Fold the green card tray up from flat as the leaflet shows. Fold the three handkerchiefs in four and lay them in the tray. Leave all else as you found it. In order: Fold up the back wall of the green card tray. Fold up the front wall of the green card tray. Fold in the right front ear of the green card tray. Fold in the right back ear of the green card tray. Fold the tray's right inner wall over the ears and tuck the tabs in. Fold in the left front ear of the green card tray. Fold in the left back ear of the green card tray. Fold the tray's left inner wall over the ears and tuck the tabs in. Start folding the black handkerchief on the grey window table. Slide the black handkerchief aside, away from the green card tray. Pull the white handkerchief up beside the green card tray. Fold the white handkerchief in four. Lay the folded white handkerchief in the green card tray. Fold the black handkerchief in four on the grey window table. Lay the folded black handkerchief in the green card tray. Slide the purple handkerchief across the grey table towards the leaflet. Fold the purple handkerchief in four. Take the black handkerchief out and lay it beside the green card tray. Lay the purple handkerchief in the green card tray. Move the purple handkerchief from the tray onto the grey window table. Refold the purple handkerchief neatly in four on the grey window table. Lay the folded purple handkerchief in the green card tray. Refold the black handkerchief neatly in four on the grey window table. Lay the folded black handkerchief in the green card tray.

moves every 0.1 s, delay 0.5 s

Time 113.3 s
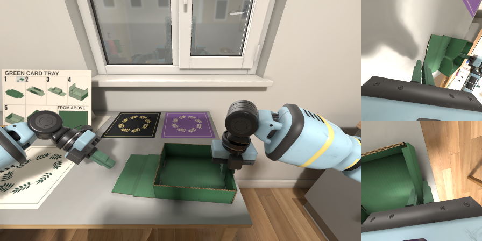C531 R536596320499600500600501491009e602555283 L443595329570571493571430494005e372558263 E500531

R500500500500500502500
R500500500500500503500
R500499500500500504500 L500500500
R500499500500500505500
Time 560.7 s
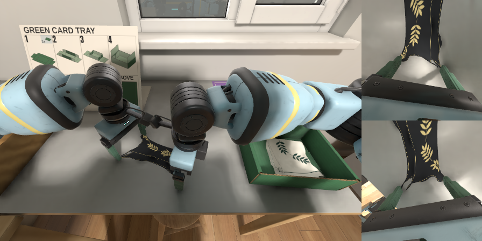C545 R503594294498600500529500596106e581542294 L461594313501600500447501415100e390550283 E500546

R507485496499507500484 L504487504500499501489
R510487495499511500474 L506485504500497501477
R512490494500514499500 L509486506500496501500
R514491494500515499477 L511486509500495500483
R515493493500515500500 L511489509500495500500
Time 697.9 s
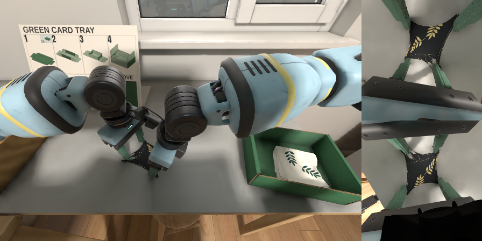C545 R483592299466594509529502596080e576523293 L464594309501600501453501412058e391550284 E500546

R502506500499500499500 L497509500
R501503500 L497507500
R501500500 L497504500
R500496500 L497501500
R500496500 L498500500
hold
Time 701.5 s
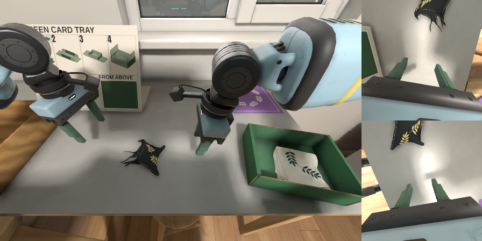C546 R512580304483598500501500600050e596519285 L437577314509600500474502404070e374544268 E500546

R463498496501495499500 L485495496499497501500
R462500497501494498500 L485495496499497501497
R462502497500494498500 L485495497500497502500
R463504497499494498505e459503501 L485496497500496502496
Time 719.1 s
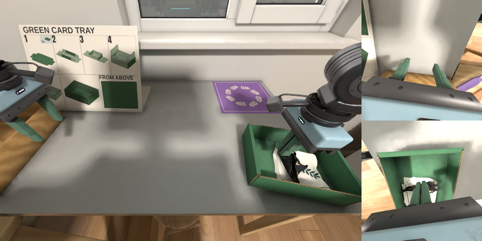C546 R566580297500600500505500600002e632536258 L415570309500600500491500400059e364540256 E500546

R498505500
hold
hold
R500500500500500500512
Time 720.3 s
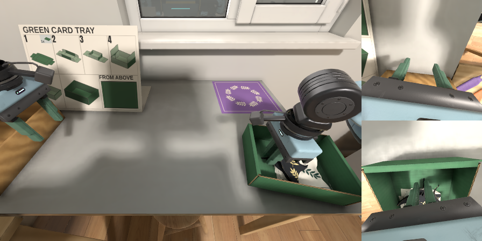C546 R562590298500600500505500600014e630540261 L415570309500600500491500400059e364540256 E500546

R494480502500500500504
R496477501
R497476502
R498476502e496486503
R499476504500500500505
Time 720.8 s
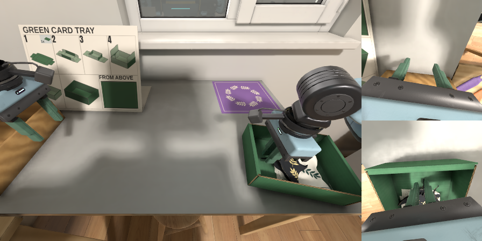C546 R561588298500600500505500600014e629539263 L415570309500600500491500400059e364540256 E500546

R499477506
R499479509500500500505
R498480512
R498480513
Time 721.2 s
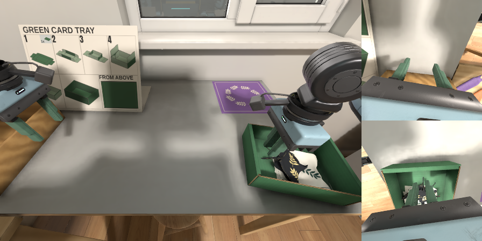C546 R559579299500600500505500600018e627535265 L415570309500600500491500400059e364540256 E500546

R499484511
R500489508
R500494504
R500498501500500500503
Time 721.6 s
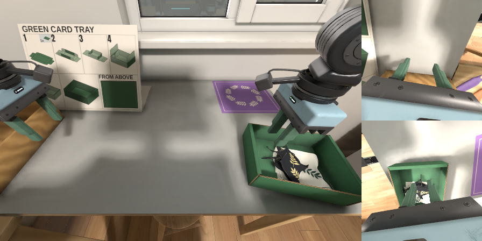C546 R558568301500600500505500600028e625530266 L415569309500600500491500400059e364539256 E500546

hold
R500501500
hold
hold
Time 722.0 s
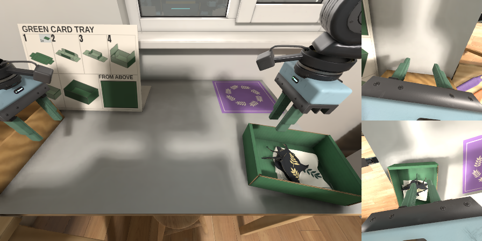C546 R558562306500600500505500600028e622527268 L415569309500600500491500400059e364539256 E500546

hold
R498502508
R496504516500499500506
R494506525e487499512
R492507532500499499511e483498515
R491507535
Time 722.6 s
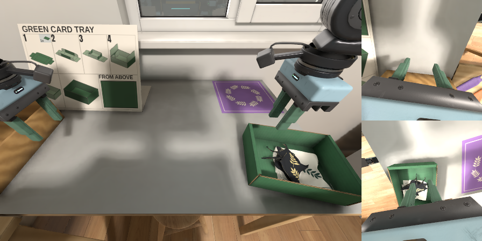C546 R558561306500600500505500600031e622527269 L415569309500600500491500400059e364539256 E500546

R491507535500499500515
R492508535500498500500
R492509534501498500505
R492511533
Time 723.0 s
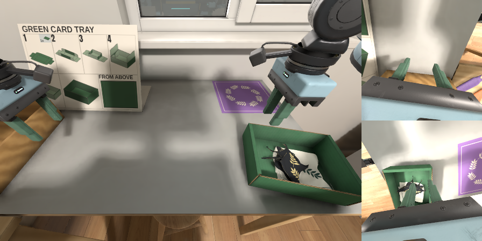C546 R556562313500600500504500600031e618527272 L415569309500600500491500400059e364539256 E500546

R493513532500499500500
R494517531e477503513
R495519530500500500503
R496521529
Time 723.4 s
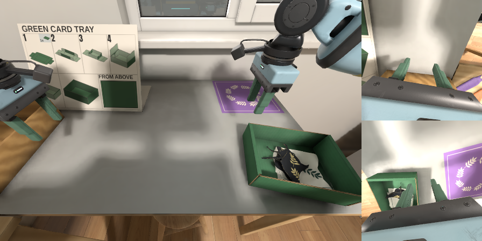C546 R552565328500600499502501600046e609528280 L415569309500600500491500400059e364539256 E500546

R496523528
R496523528
R496522527500500500500
R497518522
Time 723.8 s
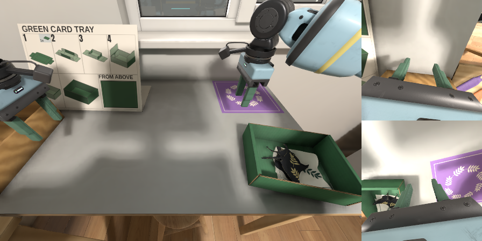C546 R549571342500600499501501600050e599530286 L415569309500600500491500400059e364539256 E500546

R498513516500500499503
R499507508
R499502502501500500500
hold
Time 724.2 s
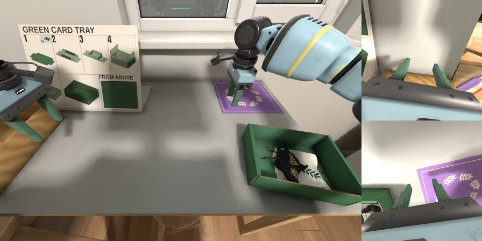C546 R547581355500600499501501600053e589535291 L415570309500600500491500400059e364540256 E500546

hold
hold
hold
R500506500
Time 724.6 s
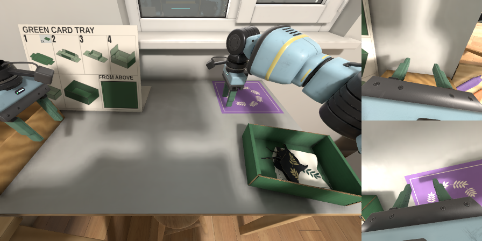C546 R546587362501600498501502600056e579538294 L415570309500600500491500400059e364540256 E500546

R500512500
R500515500
R500513500
R500509500
hold
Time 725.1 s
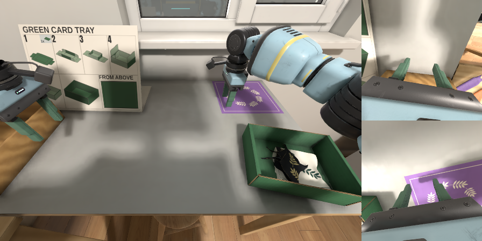C546 R546587362500600499501501600056e580538294 L415570309500600500491500400059e364540256 E500546

hold
hold
R500502500
R500503500
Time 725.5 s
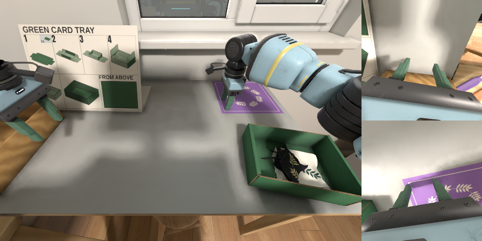C546 R546592362500600499501501600056e580541294 L415570309500600500491500400059e364540256 E500546

R501505500
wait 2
R500505500499500500497
R497505499
R494505498
R488505496
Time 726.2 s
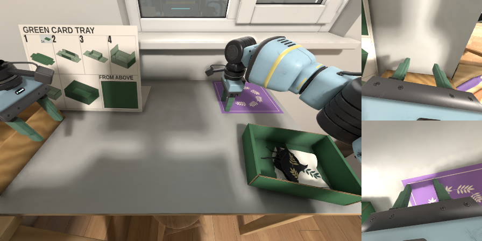C546 R546593362500600499501501600056e580541294 L415569309500600500491500400059e364540256 E500546

R485505495
R483505495
R483505495499499500503
R483505495
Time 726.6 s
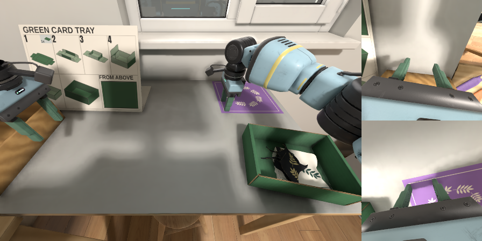C546 R546593362500600500501500600053e581541294 L415570309500600500491500400059e364540256 E500546

R483505495
R483505495499500500497
R483505495
R483505495499500500490
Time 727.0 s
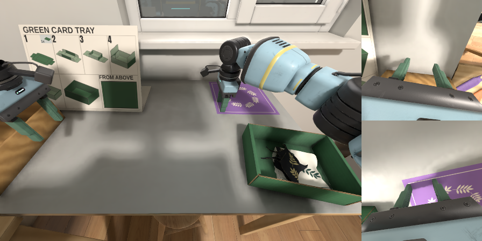C546 R541593361500600500501500600053e578542294 L415569309500600500491500400059e364540256 E500546

R483505496
R486505496499499500510
R490505497
R495505498499500500500
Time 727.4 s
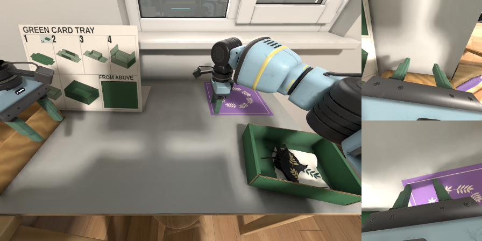C546 R535593360500600500501500600056e575542295 L415569309500600500491500400059e364540256 E500546

hold
hold
hold
hold
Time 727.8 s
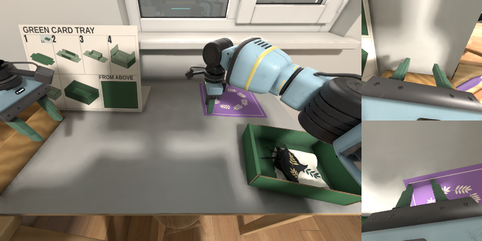C546 R528593358500600500501500600053e572542295 L415569309500600500491500400059e364540256 E500546

R499506499
R498506498
R498507498
hold
R497507498
R493507497
R488507495
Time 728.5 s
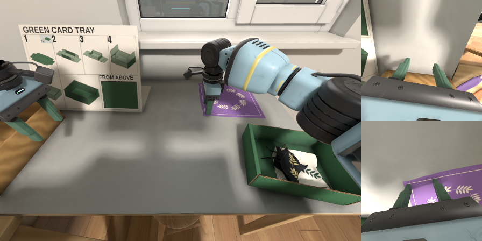C546 R527593358500600500501500600055e571542295 L415569309500600500491500400059e364540256 E500546

R483507493
R480507492500500500500
R479507492
R479507492
